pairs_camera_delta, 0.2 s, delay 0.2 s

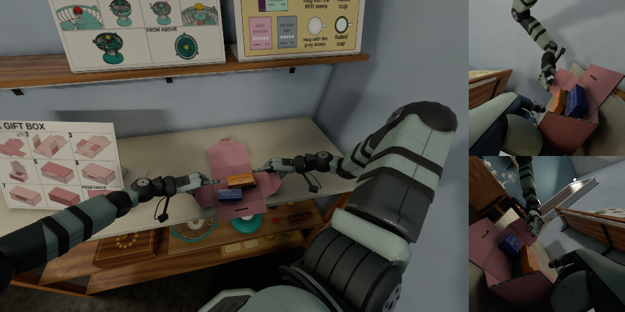R 115 77 649, -55 53 65, -83 -46 -33, 60, tips 12 -10 103, 12 89 104, 5 37 62, -9 33 55. L -98 115 616, 46 34 82, -80 55 23, 62, tips 14 13 102, 12 -88 104, 6 -37 62, -8 -34 55. Base. Head -34 46. Camera 1345, 0 -69 -72

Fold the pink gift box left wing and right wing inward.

R: position x=-20 y=-19 z=-21 rotation rx=+0.4 ry=+0.5 rz=+5.2 grip=+1 thumb thumb_x=+0 thumb_y=+0 thumb_z=+0 index index_x=+0 index_y=+0 index_z=+0 middle middle_x=+0 middle_y=+0 middle_z=+0 ring ring_x=+0 ring_y=+0 ring_z=+0 | L: position x=+22 y=-22 z=-18 rotation rx=+2.1 ry=-1.4 rz=-1.3 grip=-2 thumb thumb_x=-1 thumb_y=-2 thumb_z=+1 index index_x=+0 index_y=-1 index_z=+0 middle middle_x=+0 middle_y=+0 middle_z=+0 ring ring_x=+0 ring_y=+0 ring_z=-1 | base forward=+0 left=+0 turn_left=+0.0
